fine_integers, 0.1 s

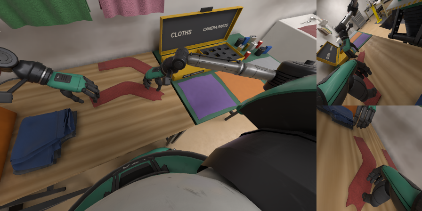R 447 -149 50, -2 -1 -100, 67 74 -2, 36, tips 15 21 124, 21 73 125, 4 72 126, -13 73 121, -27 75 109. L 439 145 103, -1 -4 -100, 22 98 -4, 40, tips 15 -19 124, 21 -74 125, 4 -74 125, -13 -75 122, -28 -76 109. Base. Head -22 54. Camera 114 -27 491, 44 -22 -87, -37 -93 4
44722,-14880,5029,-11188,-29244,233,3648,1476,2100,12415,2101,7255,12525,432,7240,12555,-1256,7345,12138,-2728,7461,10901,43898,14516,10306,-3399,-31196,566,3977,1501,-1925,12418,2145,-7375,12529,414,-7428,12488,-1261,-7461,12192,-2793,-7609,10938,0,0,0,-3800,9502

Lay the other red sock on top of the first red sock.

44775,-14885,5050,-11172,-29237,236,3686,1463,2059,12471,2099,7273,12528,435,7258,12561,-1253,7351,12134,-2726,7479,10901,43885,14483,8563,-3406,-31188,541,4003,1479,-1875,12420,2145,-7410,12495,414,-7422,12492,-1258,-7464,12189,-2795,-7551,10909,-3,-2,-5,-3797,9502
